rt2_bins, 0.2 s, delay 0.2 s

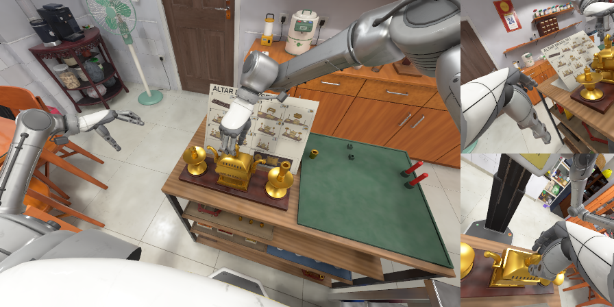R 502 124 214, 0 1 -100, -93 36 0, 31, tips 15 27 134, 26 74 135, 7 74 135, -11 43 71. L 466 524 177, 25 -38 -89, -88 30 -37, 104, tips 9 10 133, 25 -112 135, 6 -113 135, -11 -113 131. Base. Camera 128 27 652, 60 19 -78, 30 -95 0

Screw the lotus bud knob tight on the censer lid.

0 128 128 128 127 128 211 179 128 128 128 128 128 128 128 128 128 128 128 128 128 128 128 128 128 128 0 128 128 128 128 128 128 128 128 128 128 128 128 128 128 128
